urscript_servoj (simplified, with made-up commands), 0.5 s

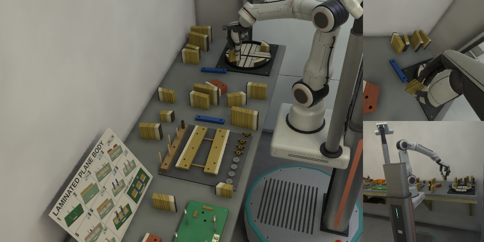R joints 33 -11 126 -36 40 33, 452 -293 1045, 1 2 -100, 52 -85 -1, 21, tips 21 44 176, 34 87 178, 9 87 178, -15 61 79, -31 60 72. Torso joints 497. Base. Camera 51 1382 2164, 30 -67 -68, -94 -32 -9
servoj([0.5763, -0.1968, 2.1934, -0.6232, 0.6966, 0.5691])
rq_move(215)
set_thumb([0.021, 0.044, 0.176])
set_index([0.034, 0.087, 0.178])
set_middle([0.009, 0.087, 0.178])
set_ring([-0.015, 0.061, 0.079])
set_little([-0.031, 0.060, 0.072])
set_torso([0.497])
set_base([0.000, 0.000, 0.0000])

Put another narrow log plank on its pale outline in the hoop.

servoj([0.7834, -0.0867, 2.1080, -0.7914, 0.7584, 0.7994])
rq_move(242)
set_thumb([0.022, 0.056, 0.174])
set_index([0.033, 0.080, 0.176])
set_middle([0.009, 0.081, 0.176])
set_ring([-0.015, 0.062, 0.079])
set_base([0.000, 0.000, 0.0004])
